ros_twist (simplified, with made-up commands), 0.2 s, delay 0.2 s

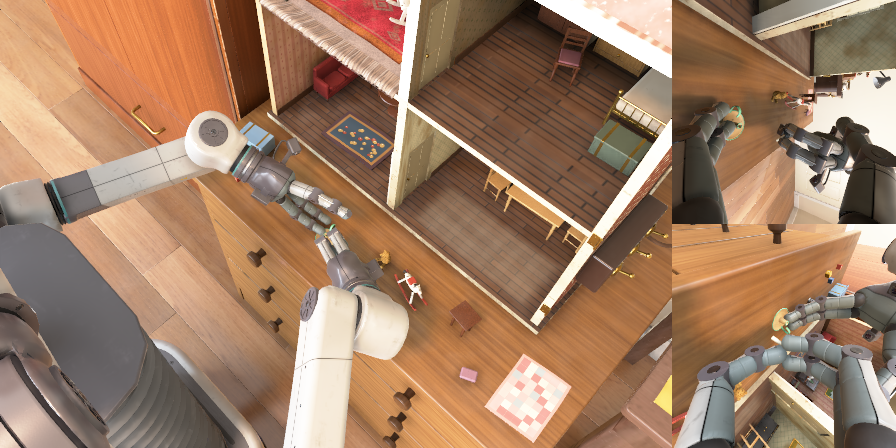R 510 -113 48, 42 71 -56, -8 64 76, 0, tips 0 -6 129, 12 6 130, -12 5 130. L 533 -72 73, 31 -85 -43, -5 -46 88, 117, tips 0 68 145, 12 -67 147, -12 -64 147. Camera 176 -462 948, 35 37 -86, 71 -70 -1

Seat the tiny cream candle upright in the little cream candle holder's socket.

right_twist: {linear: {x: 0.034, y: 0.081, z: -0.009}, angular: {x: -0.08, y: -0.43, z: 0.24}}
right_gripper: {position: 0.000}
right_thumb: {thumb_x: 0.000, thumb_y: 0.000, thumb_z: 0.000}
right_index: {index_x: 0.000, index_y: 0.000, index_z: 0.000}
right_middle: {middle_x: 0.000, middle_y: 0.000, middle_z: 0.000}
left_twist: {linear: {x: 0.000, y: 0.000, z: 0.000}, angular: {x: 0.00, y: 0.00, z: 0.00}}
left_gripper: {position: 0.119}
left_thumb: {thumb_x: 0.000, thumb_y: 0.000, thumb_z: 0.000}
left_index: {index_x: 0.000, index_y: 0.000, index_z: 0.000}
left_middle: {middle_x: 0.000, middle_y: -0.006, middle_z: -0.001}
